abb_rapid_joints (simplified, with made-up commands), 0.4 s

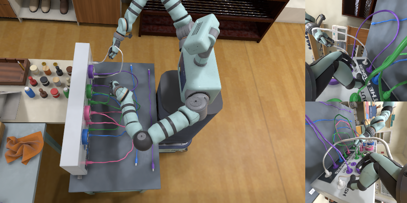R joints 132 69 -146 118 53 7 4, 497 -184 258, 58 0 -82, 1 100 1, 14, tips 14 21 91, 14 58 91, 5 37 62. L joints 79 51 -84 112 49 -34 14, 493 9 175, 58 -9 -81, 0 99 -11, 15, tips 14 -21 90, 14 -58 91, 6 -37 62. Torso joints 287. Base. Camera 413 654 1382, -13 -42 -90, -99 5 12
T_ROB_R: MoveAbsJ [132.3,68.7,-145.6,117.6,53.0,7.5,3.9], v10, fine, tool0;
T_ROB_R: g_MoveTo 14.0;
T_ROB_R: Set_thumb [14.1,20.8,90.8];
T_ROB_R: Set_index [14.1,58.2,91.4];
T_ROB_R: Set_middle [5.2,36.7,62.0];
T_ROB_L: MoveAbsJ [78.7,50.7,-83.9,112.1,48.7,-34.3,13.8], v10, fine, tool0;
T_ROB_L: g_MoveTo 14.5;
T_ROB_L: Set_thumb [14.2,-20.6,90.3];
T_ROB_L: Set_index [14.1,-58.4,91.4];
T_ROB_L: Set_middle [5.6,-37.1,62.1];
Set_torso [287.1];
Set_base [0.0,0.0,0.0];

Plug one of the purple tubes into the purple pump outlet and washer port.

T_ROB_R: MoveAbsJ [135.0,80.6,-146.1,126.4,40.5,-9.1,25.4], v150, fine, tool0;
T_ROB_R: g_MoveTo 14.3;
T_ROB_R: Set_thumb [14.1,20.3,91.0];
T_ROB_R: Set_index [14.0,58.3,91.4];
T_ROB_R: Set_middle [5.2,36.7,62.1];
T_ROB_L: MoveAbsJ [80.4,62.7,-81.5,126.1,51.5,-41.1,20.9], v200, fine, tool0;
T_ROB_L: g_MoveTo 15.2;
T_ROB_L: Set_thumb [14.0,-20.8,90.9];
T_ROB_L: Set_index [13.6,-58.9,91.3];
T_ROB_L: Set_middle [5.7,-37.1,62.2];
Set_base [0.1,0.1,0.0];
